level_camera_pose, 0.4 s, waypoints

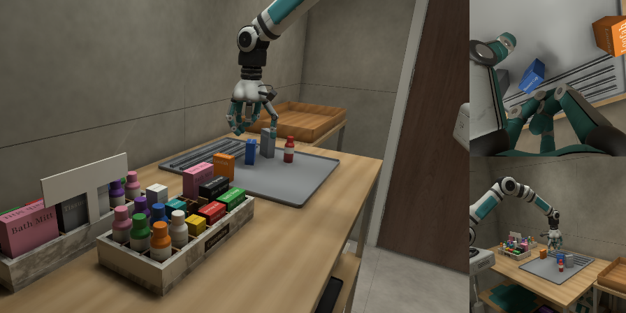R 50 237 933, 0 100 -1, -93 0 37, 73, tips 0 -76 147, -21 7 91, 16 23 147, -17 23 146, 14 4 118. Base. Camera 354, 1 32 95, 100 -5 0
R512559483500600499407500537073t500500500i500500500m500500500r500500500l500500500 B500500500

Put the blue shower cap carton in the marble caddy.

R515559494500600500401500517073t500499500i500499502m500501500l503501496
